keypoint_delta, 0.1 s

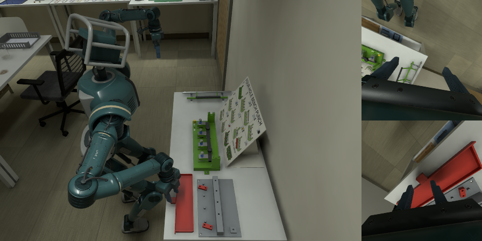R -74 953 573, 11 99 -8, 53 1 85, 43. L -162 651 1318, 0 100 0, -19 0 98, 110. Base. Camera 1007, -3 67 74, 100 4 0

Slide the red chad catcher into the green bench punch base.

R486504497542496499506495514 L500500500 B500500500
